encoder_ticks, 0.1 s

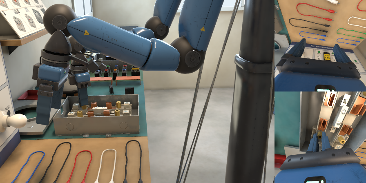R joints -18 18 72 0 -90 -7, 521 -73 74, 0 0 -100, -41 91 0, 16. L joints 11 10 106 0 -101 -11, 526 305 203, 24 5 -97, -1 100 5, 94. Torso joints 845. Base. Camera 303 926 475, 0 -94 -35, -100 1 -3
1845,2249,2870,2049,1024,1974,16,2177,2156,3251,2048,899,1919,94,845,0,0,2048

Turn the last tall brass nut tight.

1845,2249,2871,2050,1023,2281,0,2177,2156,3251,2048,899,1919,94,845,0,0,2048
